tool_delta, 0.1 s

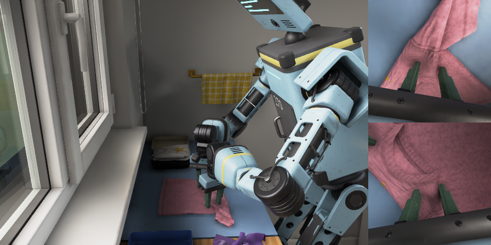R 64 637 1201, -3 99 -11, -97 0 25, 35. L 85 634 1069, -9 98 17, -87 1 -49, 35. Base. Camera 1416, -1 30 95, 100 3 0

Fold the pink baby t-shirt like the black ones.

R500500502 L500500502
